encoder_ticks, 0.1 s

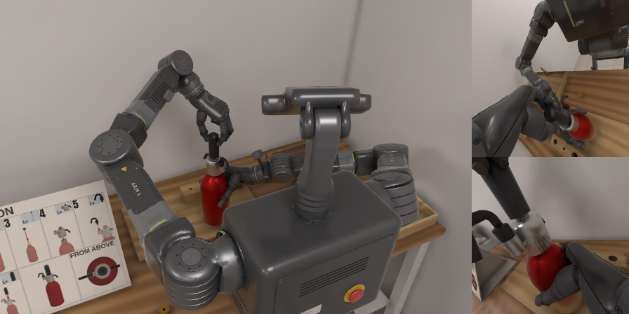R joints 60 45 -83 109 44 -20 91, 454 3 121, -11 83 -55, 99 14 1, 90, tips 14 -2 125, 21 108 122, 4 98 126, -13 100 123, -28 99 105. L joints 97 12 -76 61 126 -98 -75, 459 -7 315, 1 0 -100, 67 74 1, 21, tips 15 -29 124, 24 -65 126, 6 -64 124, -10 -43 56, -22 -42 51. Torso joints 361. Base. Camera -443 359 1002, 71 -34 -61, -43 -90 1
2730,2563,1106,3290,2547,1816,3088,90,14,-2,125,21,108,122,4,98,126,-13,100,123,-28,99,105,3157,2183,1178,2743,3476,932,1200,21,15,-29,124,24,-65,126,6,-64,124,-10,-43,56,-22,-42,51,361,0,0,2048

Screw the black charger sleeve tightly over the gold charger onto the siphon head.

2740,2561,1098,3287,2560,1810,3087,76,15,24,127,21,99,125,3,81,126,-13,92,124,-28,99,105,3160,2120,1183,2651,3471,819,1058,6,18,-50,117,22,-53,122,6,-55,121,-10,-43,56,-21,-41,52,361,0,0,2048
